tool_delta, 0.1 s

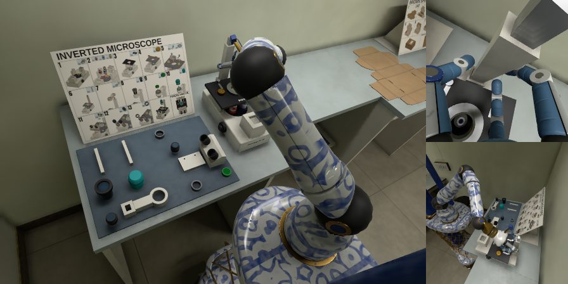R 146 569 828, -35 62 70, 90 1 44, 40, tips 0 -45 146, 16 10 146, -17 9 147. Base. Camera 754, 11 78 62, 99 -14 0

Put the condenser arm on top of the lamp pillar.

R505500482500500500520t500505500i519511500m482511499 B500500500
